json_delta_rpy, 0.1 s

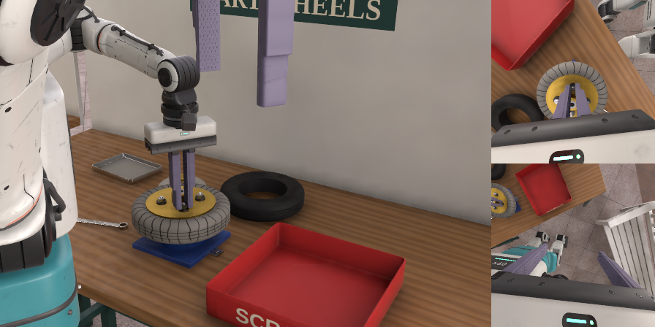R 279 -276 492, 0 0 -100, 0 -100 0, 128. L 389 198 117, 0 1 -100, -100 2 0, 12. Base. Camera 53 -747 620, 41 82 -39, 90 -44 1

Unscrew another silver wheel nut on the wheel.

{"left": {"position": {"x": -0.4, "y": -0.1, "z": 0.1}, "rotation": {"roll": 0.0, "pitch": -0.2, "yaw": 12.7}, "grip": 0.00}}
